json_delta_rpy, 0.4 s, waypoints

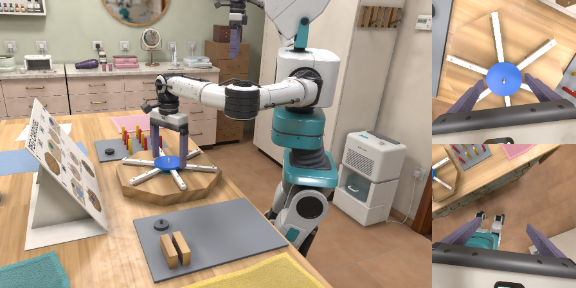R 330 -174 1250, 0 0 -100, 0 -100 0, 128. L 472 322 954, 0 0 -100, 89 -45 0, 115. Base. Camera 158 1313 1442, 14 -91 -38, -98 -17 5

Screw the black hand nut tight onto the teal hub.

{"right": {"position": {"x": -0.1, "y": -0.1, "z": 0.0}}, "left": {"position": {"x": -17.4, "y": -12.6, "z": 100.9}, "rotation": {"roll": 0.0, "pitch": 0.1, "yaw": 0.0}}}
